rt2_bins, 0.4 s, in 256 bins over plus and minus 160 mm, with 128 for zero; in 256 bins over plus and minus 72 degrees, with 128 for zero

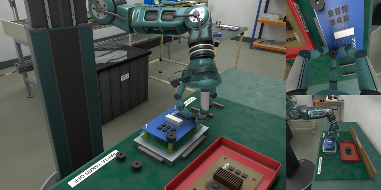R 464 182 87, -1 0 -100, -88 48 1, 36, tips 0 -26 152, 23 13 152, -22 13 152. Base. Camera 849 -243 428, -75 49 -46, 55 84 0

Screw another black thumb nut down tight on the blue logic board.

0 128 128 128 128 128 193 212 128 134 128 124 126 128 132 126 128 128 128 128
